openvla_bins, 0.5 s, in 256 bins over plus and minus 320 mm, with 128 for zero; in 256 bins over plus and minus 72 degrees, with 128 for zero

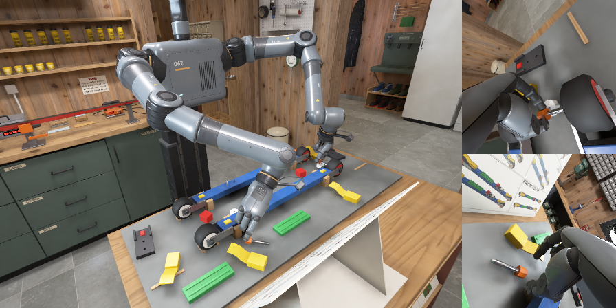R 48 216 706, -29 83 48, -45 33 -83, 24, tips 17 19 124, 26 74 125, 6 44 75, -13 40 66. L 378 22 1064, -35 86 38, -53 16 -83, 5, tips 17 -32 124, 25 -62 125, 6 -45 64, -14 -43 57. Base. Camera 576, -6 -89 -45

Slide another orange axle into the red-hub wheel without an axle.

128 128 128 128 128 128 64 128 128 128 128 128 128 128 128 128 128 128 128 135 132 118 128 128 128 0 128 128 128 128 128 128 128 128 128 128 128 128 128 128 128
